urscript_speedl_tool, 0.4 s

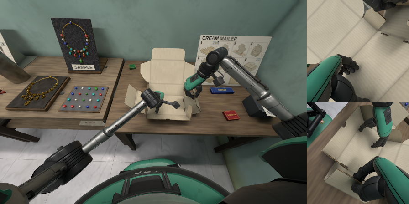R 227 426 344, 44 90 -2, -90 44 7, 0, tips 16 39 124, 25 51 125, 9 52 124, -10 43 56, -22 42 51. L 41 507 335, 1 100 1, -29 1 -96, 74, tips 15 -2 124, 21 -91 126, 4 -91 125, -12 -93 122, -28 -94 107. Base. Head -7 49. Camera 524, 1 82 58, 100 -1 0

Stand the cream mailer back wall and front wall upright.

speedl(in_tool([-0.001, -0.051, -0.014, -0.62, 0.01, 0.02]), a=5) # right
rq_move(255) # right
set_thumb([0.006, 0.000, -0.001]) # right
set_index([0.000, 0.000, 0.000]) # right
set_middle([0.000, 0.000, 0.000]) # right
set_ring([0.000, 0.000, 0.000]) # right
set_little([0.000, 0.000, 0.000]) # right
speedl(in_tool([0.000, 0.000, 0.000, 0.00, 0.00, 0.00]), a=5) # left
rq_move(55) # left
set_thumb([0.000, 0.000, 0.000]) # left
set_index([0.000, 0.000, 0.000]) # left
set_middle([0.000, 0.000, 0.000]) # left
set_ring([0.000, 0.000, 0.000]) # left
set_little([0.000, 0.000, 0.000]) # left
set_base([0.000, 0.000, 0.000])
set_head([0.00, 0.00])
